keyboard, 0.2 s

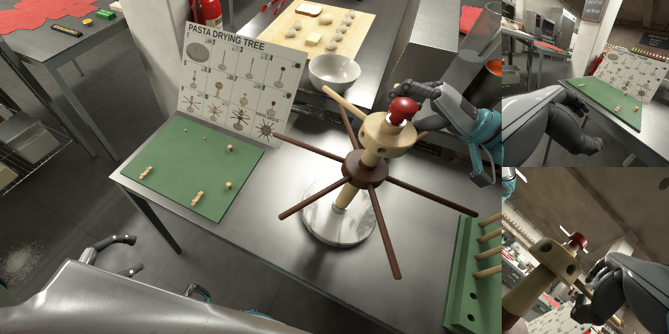R 262 321 369, -78 47 42, -41 -88 22, 15, tips 17 25 107, 17 67 108, 7 44 69. L -270 573 168, 76 50 42, 49 -1 -87, 54, tips 15 -12 124, 21 -81 125, 4 -81 125. Base. Camera 635, 0 81 59, 100 0 0

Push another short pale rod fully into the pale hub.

R> d7 r4 s3 x1 middle -1 0 3
